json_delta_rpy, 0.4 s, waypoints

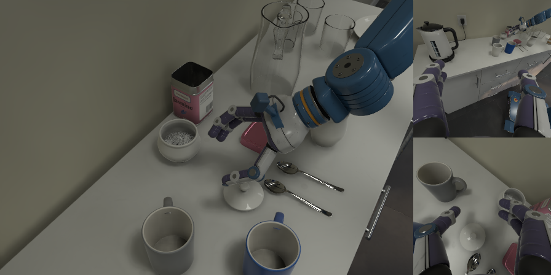R 592 -406 975, 75 -15 -65, -2 -98 20, 69, tips 0 -49 146, 12 38 147, -12 38 147. L 629 334 1126, 31 -88 -36, -94 -34 3, 126, tips 0 75 145, 12 -74 147, -12 -74 147. Camera 697 -30 1436, -13 -66 -74, -98 19 1

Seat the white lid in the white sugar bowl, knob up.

{"right": {"position": {"x": -38.7, "y": 4.2, "z": -42.1}, "rotation": {"roll": -8.5, "pitch": -3.0, "yaw": -4.2}, "grip": 0.36, "thumb": {"thumb_x": 0.0, "thumb_y": 16.3, "thumb_z": 0.0}, "index": {"index_x": 0.0, "index_y": -10.6, "index_z": 0.1}, "middle": {"middle_x": 0.0, "middle_y": -10.6, "middle_z": 0.1}}, "left": {"position": {"x": 0.3, "y": 0.1, "z": 0.1}, "rotation": {"roll": 0.0, "pitch": 0.1, "yaw": -0.2}}}
